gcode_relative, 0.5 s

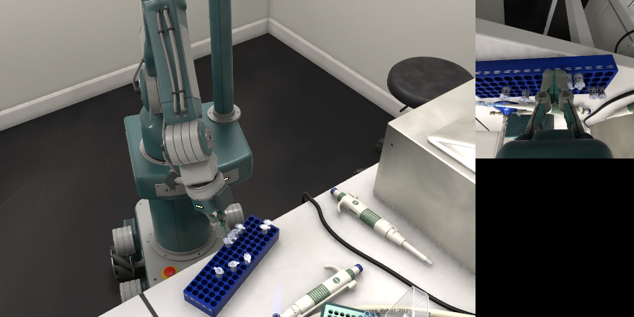R 424 32 45, 23 20 -95, -64 77 1, 0. Camera 1063 -104 820, -72 19 -67, 27 96 -1

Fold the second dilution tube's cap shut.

G91 G1 X-5.7 Y-5.3 Z52.1 A-6.0 B6.9 C-0.3 S40.0
